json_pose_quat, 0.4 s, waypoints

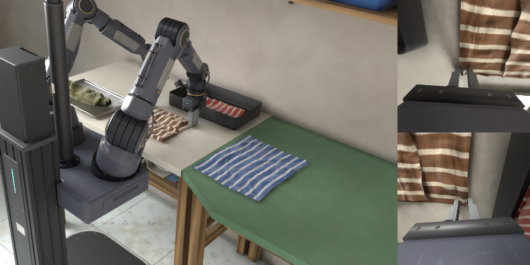R 507 -102 13, -2 0 -100, 99 15 -2, 21. L 495 145 13, -2 0 -100, -100 -1 2, 18. Base. Camera -826 -1169 919, 69 54 -49, 64 -77 7
{"right": {"position": [0.507, -0.102, 0.013], "rotation": [0.008, -0.652, -0.758, 0.007], "gripper": 0.021}, "left": {"position": [0.495, 0.145, 0.013], "rotation": [0.006, 0.710, -0.704, -0.006], "gripper": 0.018}, "base": [0.000, 0.000, 0.000]}

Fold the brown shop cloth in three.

{"right": {"position": [0.506, -0.102, 0.010], "rotation": [0.005, -0.652, -0.758, 0.003], "gripper": 0.013}, "left": {"position": [0.495, 0.144, 0.010], "rotation": [0.002, 0.710, -0.704, -0.004], "gripper": 0.013}}
